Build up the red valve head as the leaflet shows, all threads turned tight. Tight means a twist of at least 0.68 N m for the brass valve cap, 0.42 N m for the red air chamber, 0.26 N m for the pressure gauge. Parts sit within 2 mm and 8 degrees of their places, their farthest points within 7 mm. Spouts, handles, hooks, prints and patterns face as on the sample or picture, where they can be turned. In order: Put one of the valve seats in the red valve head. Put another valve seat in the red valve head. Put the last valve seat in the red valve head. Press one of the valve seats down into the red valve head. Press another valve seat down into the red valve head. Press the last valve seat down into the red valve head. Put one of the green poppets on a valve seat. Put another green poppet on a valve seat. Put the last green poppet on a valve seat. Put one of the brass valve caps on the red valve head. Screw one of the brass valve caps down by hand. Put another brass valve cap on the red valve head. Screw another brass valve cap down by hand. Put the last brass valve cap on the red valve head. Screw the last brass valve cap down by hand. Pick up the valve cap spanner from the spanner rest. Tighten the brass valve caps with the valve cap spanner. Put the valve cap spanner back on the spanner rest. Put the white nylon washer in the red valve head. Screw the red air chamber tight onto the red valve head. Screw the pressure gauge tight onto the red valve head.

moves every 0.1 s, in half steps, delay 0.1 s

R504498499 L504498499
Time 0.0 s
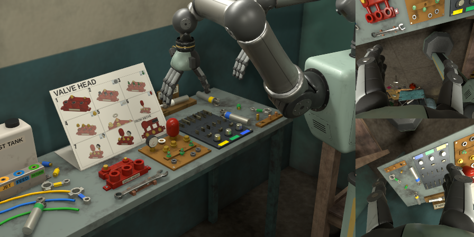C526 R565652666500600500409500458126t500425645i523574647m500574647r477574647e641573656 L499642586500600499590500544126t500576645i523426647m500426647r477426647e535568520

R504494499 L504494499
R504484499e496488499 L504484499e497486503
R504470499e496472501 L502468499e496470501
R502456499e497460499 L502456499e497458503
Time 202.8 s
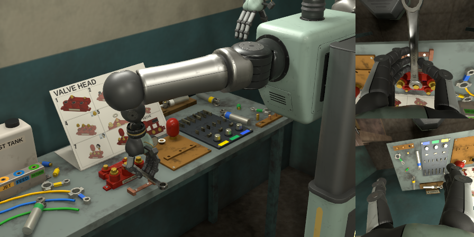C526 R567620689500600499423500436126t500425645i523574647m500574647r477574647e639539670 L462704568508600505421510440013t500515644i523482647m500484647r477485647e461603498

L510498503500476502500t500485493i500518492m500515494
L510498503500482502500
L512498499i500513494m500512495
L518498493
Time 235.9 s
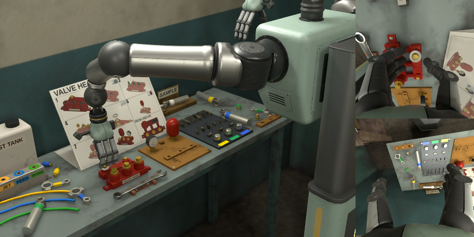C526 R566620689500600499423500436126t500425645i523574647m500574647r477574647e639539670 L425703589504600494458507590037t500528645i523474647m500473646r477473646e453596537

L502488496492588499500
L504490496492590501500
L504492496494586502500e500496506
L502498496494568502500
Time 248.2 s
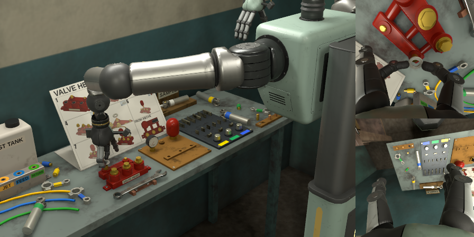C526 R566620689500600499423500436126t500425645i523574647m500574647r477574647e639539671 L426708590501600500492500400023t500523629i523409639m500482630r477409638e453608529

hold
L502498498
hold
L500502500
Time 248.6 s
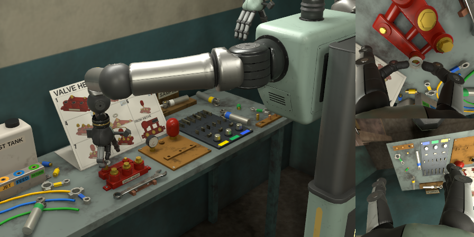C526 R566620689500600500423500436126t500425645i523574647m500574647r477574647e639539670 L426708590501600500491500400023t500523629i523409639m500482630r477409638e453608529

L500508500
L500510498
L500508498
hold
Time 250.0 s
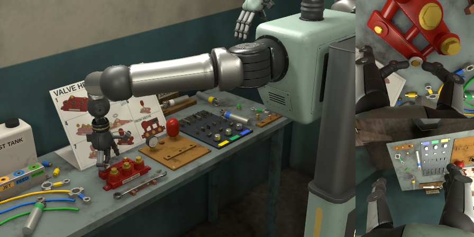C526 R566620689500600499423500436126t500425645i523574647m500574647r477574647e639539671 L425712590501600500492500400023t500523629i523409639m500482630r477409638e453611531

L502502500
hold
hold
L502500500t500498499m500502500
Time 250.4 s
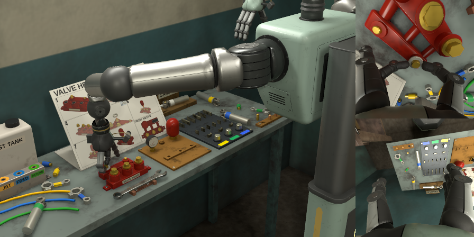C526 R566620689500600499423500436126t500425645i523574647m500574647r477574647e639539671 L425713590501600500492500400023t500523629i523409639m500482630r477409638e453611531

Lt500501500m500501500
L502500500m500499500
hold
Lt500502500m500498500
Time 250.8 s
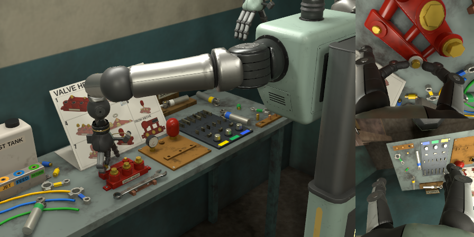C526 R566620689500600499423500436126t500425645i523574647m500574647r477574647e639539671 L425713590501600500492500400024t500524629i523409639m500482630r477409638e453611531

Lt500502500m500498500
L504496498t500506500i500499499m500494500r500499499
L504490498t500505500i500494495m500493500r500494496
L502472500t500503500i500492494r500492494
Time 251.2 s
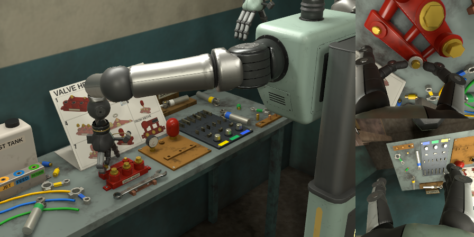C526 R566620689500600499423500436126t500425645i523574647m500574647r477574647e639539671 L425713590501600500492500400033t500528629i523408638m500476630r477408637e453611531

L502454500i500491493r500491493
L504432500i500493494r500494495e496462498
L504416500r500496496e496440498
Re494500504 L502424500i500496497e500444502
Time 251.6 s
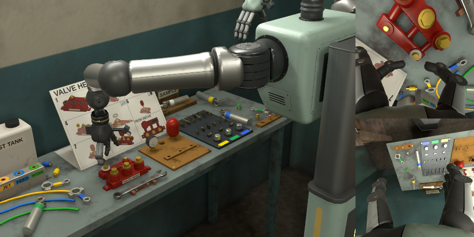C526 R566620689500600500423500436126t500425645i523574647m500574647r477574647e639539671 L426697590501600501492501400037t500529629i523401633m500473630r477400631e453602528

L502448498i500497498r500498498e500462504
L502472498i500496496e500480506
Li500498498r500497498
Lr500496496
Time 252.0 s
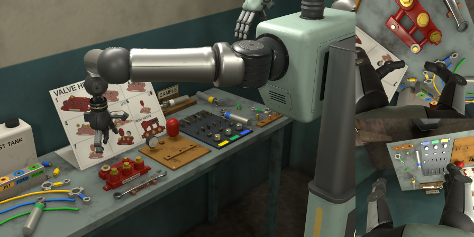C526 R566620689500600499423500436126t500425645i523574647m500574647r477574647e639539671 L426693590501600500492500400037t500529629i523400631m500473630r477399631e453597528

Li500497497r500497497
hold
Lt500505506i500501500m500494506r500503503
Lt500517515i500509507m500480515r500513510
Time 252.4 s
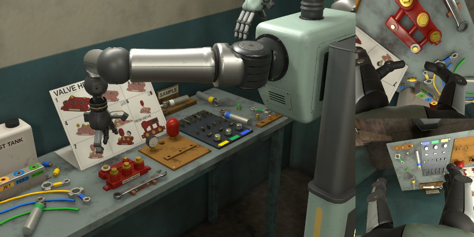C526 R566620689500600499423500436126t500425645i523574647m500574647r477574647e639539671 L426693590501600500492500400039t500529630i523400632m500472631r477397629e453597528

Lt500533517i500516510m500464516r500523515
Lt500540511i500520512m500461510r500523514
Lt500528504i500515507r500518509
Lt500519498m500487499
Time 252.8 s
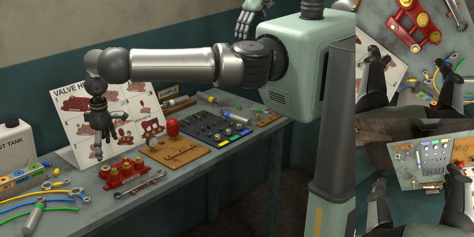C526 R566620689500600499423500436126t500425645i523574647m500574647r477574647e639539671 L426693590501600500492500400123t500569647i523425648m500429647r477423645e453597528

Lm500496499
Li500500499
L506498502t500499500i500502500m500501500r500502501
L517496515t500495500i500506500m500505500r500505500e499492516
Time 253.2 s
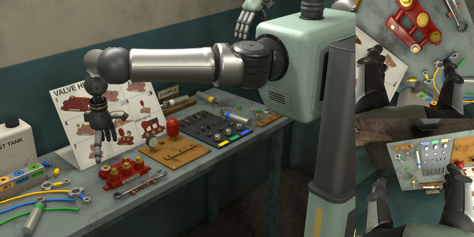C526 R566620689500600499423500436126t500425645i523574647m500574647r477574647e639539671 L426693590501600500492500400126t500574645i523426647m500427647r477426647e453597528

L530496532t500491500i500508500m500509500r500509500e500484532
L548494553t500489500i500510500m500510500r500511500
L563494568t500490500i500510500m500511500r500510500
L571494575t500492500i500511500m500511500r500510500
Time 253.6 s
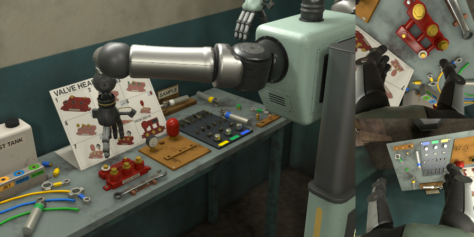C526 R566620689500600499423500436126t500425645i523574647m500574647r477574647e639540670 L435692601501600500492500400107t500563646i523438647m500439647r477438647e453595536

L573496575i500510500m500511500r500511500
L571494575502500500500t500495500i500510500m500511500r500511500e509484572
L571496573t500494500i500511500m500511500r500511500e513476575
L571494575502500502500t500493500i500511500m500511500r500511500e515490575
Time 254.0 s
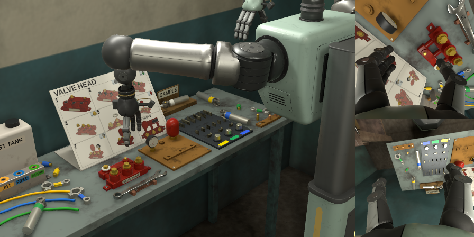C526 R566620689500600500423500436126t500425645i523574647m500574647r477574647e639540671 L452692620501600500492500400085t500556646i523452647m500453647r477452647e455592550

L573496575t500492499i500510500m500504500r500510500e517500573
L571496573t500491499i500504500m500505500r500504500e523500579
L571494575t500491500i500504500m500504500r500504500
L571496575502500500500t500490500
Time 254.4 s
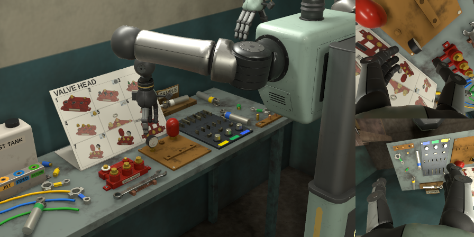C526 R566620689500600499423500436126t500425645i523574647m500574647r477574647e639540671 L465691634500600500492500400072t500548645i523458647m500459647r477459647e460592567

L571496575t500499500m500502500r500503500
L571496573r500501500e546486581
L565496566t500500499e547486575
L545506549502500500500t500500499e536500554
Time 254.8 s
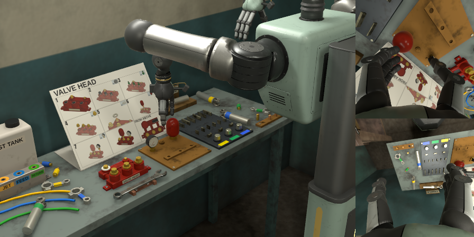C526 R566620689500600499423500436126t500425645i523574647m500574647r477574647e639539671 L479690650500600501492501400068t500546645i523460647m500460647r477461647e469591583

L528518526t500496500i500502500m500502500r500502500
L511514507t500499500i500500499m500501500r500500499
hold
Lt500496500i500501500m500501500r500501500
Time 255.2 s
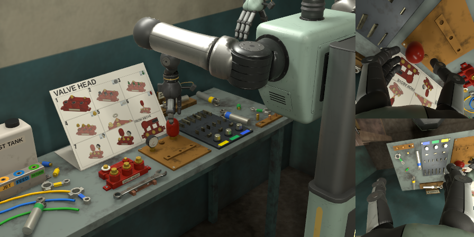C526 R566620689500600499423500436126t500425645i523574647m500574647r477574647e640540671 L483693654500600501492501400065t500544645i523461646m500461647r477461646e471592587

Lt500497500i500499500m500499500r500499500
hold
hold
hold
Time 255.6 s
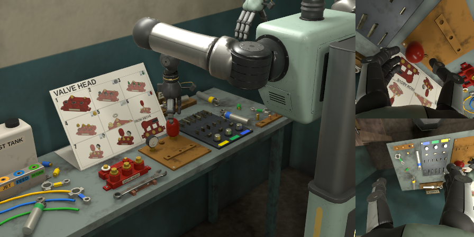C526 R567620689500600499423500436126t500425645i523574647m500574647r477574647e640540671 L483693654500600501492501400063t500542645i523460646m500461647r477461646e471592587

L498500496
hold
hold
hold
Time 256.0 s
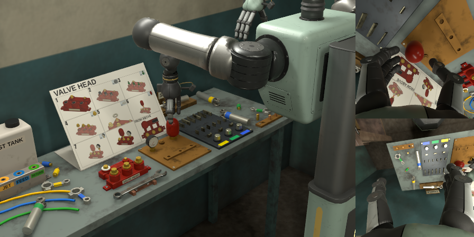C526 R567620689500600499423500436126t500425645i523574647m500574647r477574647e640540671 L482693654500600501492501400063t500541645i523460646m500461647r477461646e471593587

L502514498
L502530498
L502540498
L502542498
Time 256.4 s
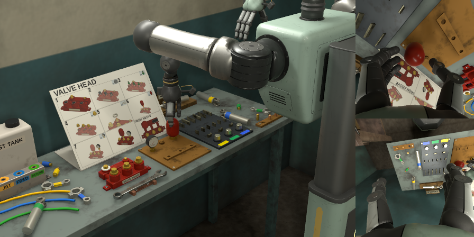C526 R567620689500600499423500436126t500425645i523574647m500574647r477574647e640540671 L483699654500600501492501400063t500541645i523460646m500460647r477461646e471596588

L500536498
L500526496t500498500i500502500m500502500r500502500
L502514496t500495500i500505500m500505500r500505500
Lt500491500i500509500m500509500r500509500
